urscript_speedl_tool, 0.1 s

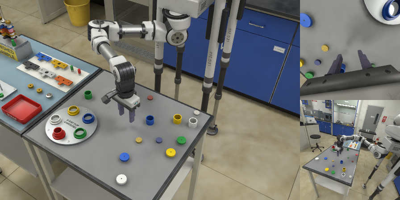R -96 908 870, -1 100 -1, -74 0 67, 48. Base. Camera 972, 0 69 73, 100 0 0

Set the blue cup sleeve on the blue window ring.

speedl(in_tool([-0.186, -0.130, 0.000, 0.04, 0.00, 0.01]), a=5)
rq_move(143)
set_base([0.000, 0.000, 0.00])
